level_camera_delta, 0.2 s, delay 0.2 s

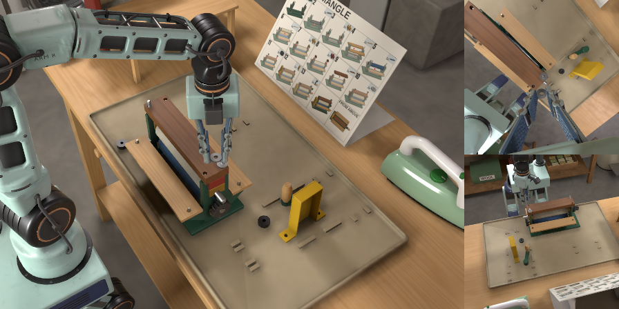R -32 844 751, 1 100 -1, 100 -1 6, 23. Base. Camera 1112, 0 75 66, 100 0 0

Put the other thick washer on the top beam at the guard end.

R439506578501522501477 B500500500
